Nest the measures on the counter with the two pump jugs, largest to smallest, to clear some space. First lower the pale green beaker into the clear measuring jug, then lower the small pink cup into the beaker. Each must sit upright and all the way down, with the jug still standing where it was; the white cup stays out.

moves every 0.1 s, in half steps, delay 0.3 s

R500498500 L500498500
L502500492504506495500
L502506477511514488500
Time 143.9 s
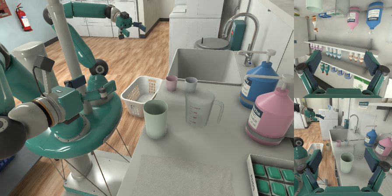C536 R466559354551507585586490449096e396541363 L485567483564530429574501567096e382545498

L503510465518524479500
L506514454522532472496
L509516447526534469500
L508518445526536469490
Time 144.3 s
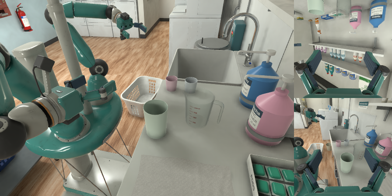C536 R466559354551507585586490449096e396541363 L486568479559530425580489559096e382545505

L506516446526536469500
L508516445527536468493
L508518445526536467500
L506518446525536468493
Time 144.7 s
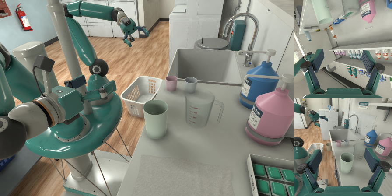C536 R466559354551507585586490449096e396541363 L488572467545534417587460530086e390545520

L506518446526536469500
L506518446527536468493
L509516447527536468500
L509516447526536469494
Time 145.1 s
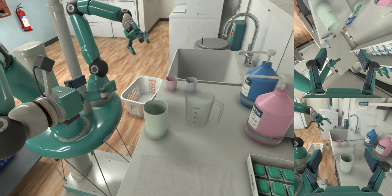C536 R466559354552507585586490449096e396541363 L489576456532541414579439500074e401544526

L507518448526536469500
L507518448525536468494
L507518448525536468500
L507518448526536469493
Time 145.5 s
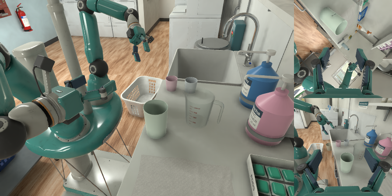C536 R466559354552507585586490449096e396541363 L491581444519553417558426466063e416541528

L509518447527536468500
L509518447527536468493
L507518448526536469500
L508518450525536468495
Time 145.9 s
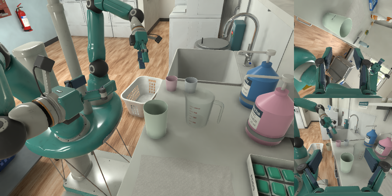C536 R466559354552507585586490449096e396541363 L493586431511567426521426436051e433538520

L510518449525536468500
L510518449526536469500
L510520449527536468500
L508522450527536468500
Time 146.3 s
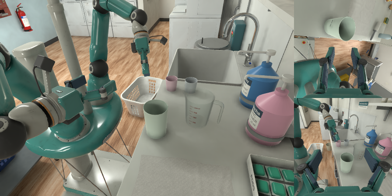C536 R466559354552507585586490449096e396541363 L495590419509578438484440421040e443537509

L508522450525536468500
L509522451525536468500
L510524453526536469500
L511528457526536469500
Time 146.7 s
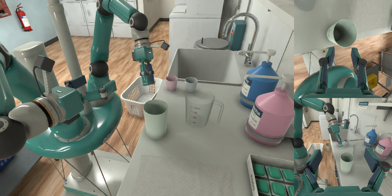C536 R466559354552507585586490449096e396541363 L498595408514587453450465421040e450537495

L509528466522530474500
L506524480516522480500
L504514491509512487500
L501504497
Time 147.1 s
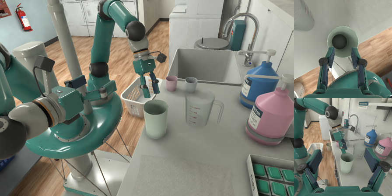C536 R466559354551507585586490449096e396541363 L500601399522591464427491432040e453539485

hold
L498498501500500500500
hold
L501508497
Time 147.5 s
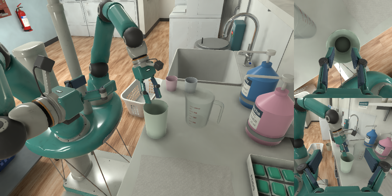C536 R466559354551507585586490449096e396541363 L501604397526591467422500438040e454540480

L505526492
L508540490
L510542489
L508536490
L505528492
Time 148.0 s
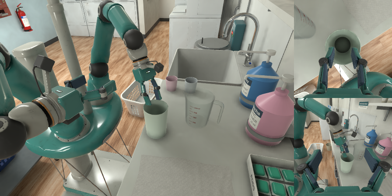C536 R466559354551507585586490449096e396541363 L501608396526591467422500438040e456541478

L502520496
L502512496500500500527
L502504499
L500500500
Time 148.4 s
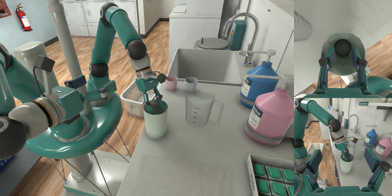C536 R466559354551507585586490449096e396541363 L503616394526591467422500438040e458542475

hold
hold
hold
hold
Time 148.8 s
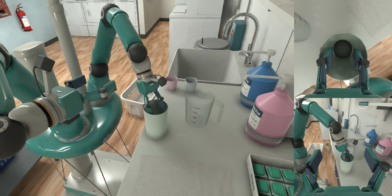C536 R466559354551507585586490449096e396541363 L503618394526591467422500438053e458543474

hold
hold
hold
L498496501
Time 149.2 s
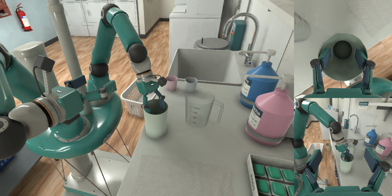C536 R466559354551507585586490449096e396541363 L503618394526591467422500438063e458543474

L498494501
hold
hold
L500494500
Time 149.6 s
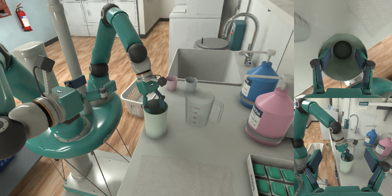C536 R466559354551507585586490449096e396541363 L503618394526591467422500438063e458543474

L498476501
L495454503
L496426505499496498500
L499406506499494498500
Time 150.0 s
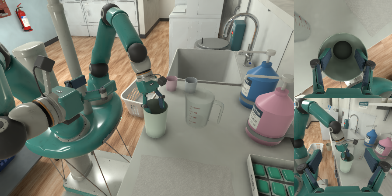C536 R466559354551507585586490449096e396541363 L503617394526591468422500438063e458542475

L507398507500490500500
L518396510500488500500
L535402513500486500500
L552412519500484500500
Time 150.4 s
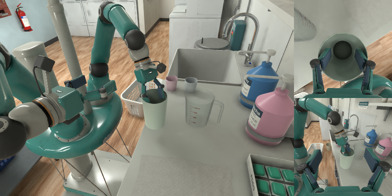C536 R466559354551507585586490449096e396541363 L503600395528591468424500435063e455540477

L572434523499482498500
L588454527497482495500
L598476530496484493500
L600492531496486493500
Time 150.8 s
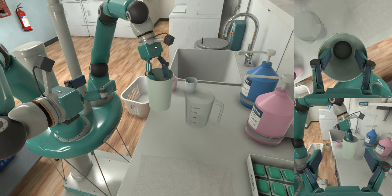C536 R466559354551507585586490449096e396541363 L512579398531591471432500427063e458543474

L599500529497488495500
L593502526498490497500
L574502519
L554500513499498498500
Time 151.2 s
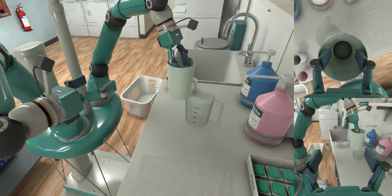C536 R466559354552507585586490449096e396541363 L531575404537589472440500420063e465547471

L528498506
hold
hold
hold
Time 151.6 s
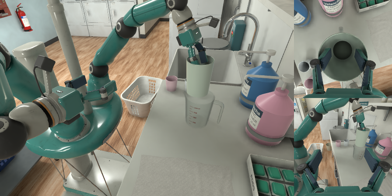C536 R466559354552507585586490449096e396541363 L549577409539588473444500417063e476557465

hold
hold
L503518498503500501500
L507540493504500502500
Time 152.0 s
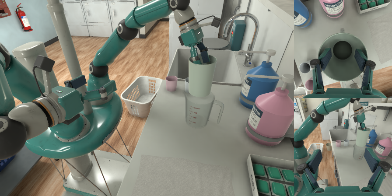C536 R466559354551507585586490449096e396541363 L549577409539588473444500417063e476557465

L507560493503500505500
L505572497502500503500
L501576502501500502500
L499574503
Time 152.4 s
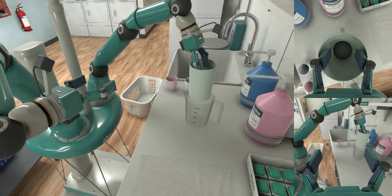C536 R466559354551507585586490449096e396541363 L550585408537589475444500417063e477558465

L498570501
L498564501
L498552501
L497542499
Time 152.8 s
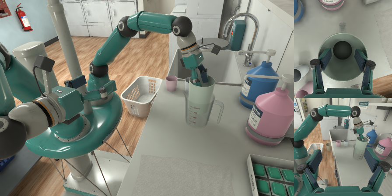C536 R466559354551507585586490449096e396541363 L551602408537590476444501417063e477555470

L497534499
L498526501
L499516503
L498508501
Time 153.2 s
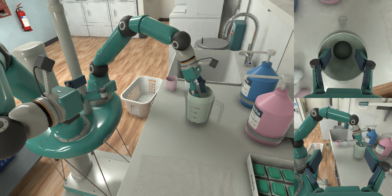C536 R466559354551507585586490449096e396541363 L551613407537590475444501417063e477556471

L498506501
L500504500
L500500500
hold
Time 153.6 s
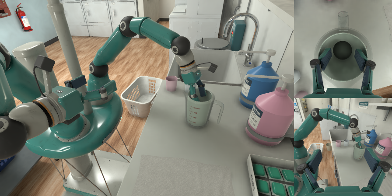C536 R466559354551507585586490449096e396541363 L551616408537590476444500417063e478556472

L497498499500500500490
L498498501500500500490
L498498501500500500490
L500498500500500500487
hold
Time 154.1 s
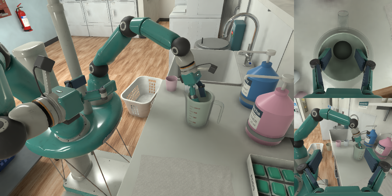C536 R466559354551507585586490449096e396541363 L551617408537590475444500417060e478556472

hold
hold
hold
L493472504
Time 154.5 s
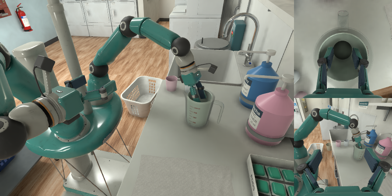C536 R466559354551507585586490449096e396541363 L551617408537590476444500417045e478556472

L486444511
L475428528500498500500
L468430547501496502494
L464452570501492502500
L464480589501486502487
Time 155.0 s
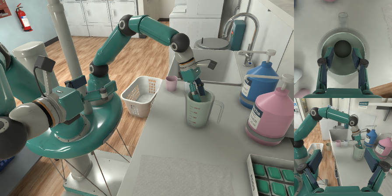C536 R466559354551507585586490449096e396541363 L549609410537590476444501417045e475552475

L464498599500482504500
L465504601500480504493
L466506600502478503500
L466508600502476503492
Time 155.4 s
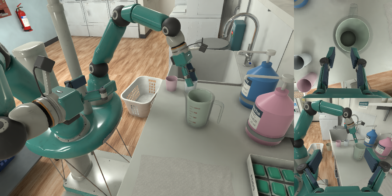C536 R466559354551507586586490449096e396541362 L541601426538590479451500413032e465544489

L464508599503476505500
L465510598503476505494
L467516597502478503500
L469522596502482503500
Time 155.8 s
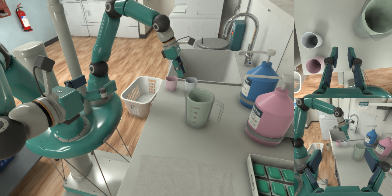C536 R466559354551507586586490449096e396541362 L534603445539591485464499407020e458540500

L474536590500484504500
L485550576501488502500
L493554549501494502500
L500546522501496502500
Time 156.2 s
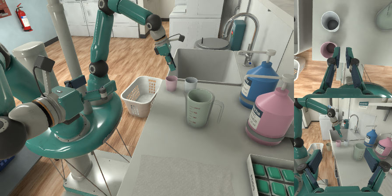C536 R466559354551507586586490449096e396541362 L526608470538592492481499402014e445538514

L502526506
hold
L500498500
hold
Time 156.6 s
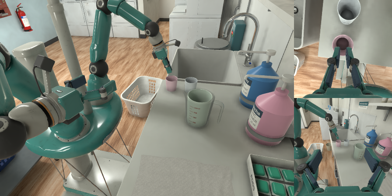C536 R466559354551507585586490449096e396541363 L525619479537593494486499401014e446539515

hold
hold
hold
hold
L502498499
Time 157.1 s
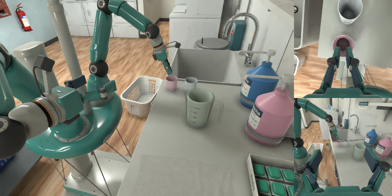C536 R466559354551507585586490449096e396541363 L525620479537593495486500401014e446539515

hold
hold
hold
L504518500
L511538498
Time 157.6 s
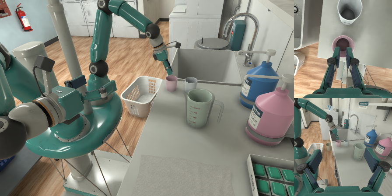C536 R466559354551507585586490449096e396541363 L526620479537593495486500401014e446539515

L512542500
L509534499
L504522500
L504514500500500500523
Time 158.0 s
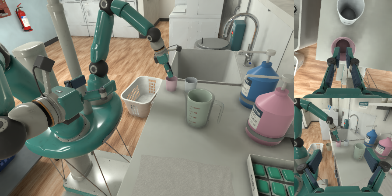C536 R466559354551507585586490449096e396541363 L527625478537593495486500401014e449540514

hold
hold
hold
hold
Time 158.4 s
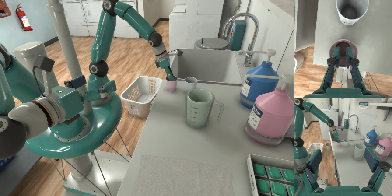C536 R466559354551507585586490449096e396541363 L529631478537593495486500401016e453541513

hold
hold
hold
L498476501
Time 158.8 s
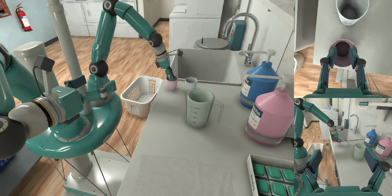C536 R466559354551507585586490449096e396541363 L529631478537593495486500401035e453541513

L497452499500502500500
L497426499500504500500
L496410498500506500500
L499400487500510500500
L504400473500514500500
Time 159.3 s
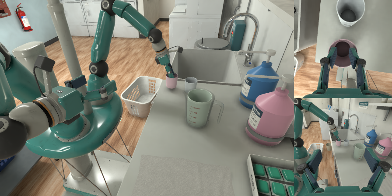C536 R466559354551507585586490449096e396541363 L528621478537593494485500401035e449540514

L511408455500516500500
L517418437500518500500
L522436422500518500500
L527454412500518500500
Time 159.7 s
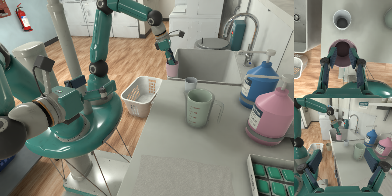C536 R466559354551507585586490449096e396541363 L529600472536593490475500403035e446539513

L531470404500520500500
L532482401500520500500
L531492400499518498500
L533498399499518498500
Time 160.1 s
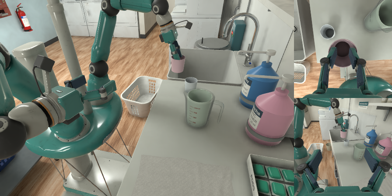C536 R466559354552507585586490449096e396541363 L535589454534593486462500408035e456540503

L534500400499516498500
L532502401499514498500
L531502404499512498500
L530500410499508498500
